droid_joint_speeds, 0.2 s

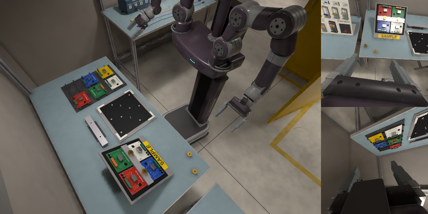R joints 66 -7 64 115 118 48 7, 315 -407 1133, 78 -14 -61, 15 99 -4, 94. L joints 92 9 51 115 89 47 3, 212 444 1102, 73 7 -68, 6 -100 -4, 94. Torso joints 891. Base. Camera 698 644 1835, -29 -48 -83, -87 50 1

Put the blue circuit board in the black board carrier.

[0.02, 0.00, 0.00, 0.01, -0.02, 0.01, 0.00, 0.00, 0.02, 0.00, 0.00, 0.00, -0.02, 0.01, 0.00, 0.00, 0.000, 0.188, -0.112, 0.54]
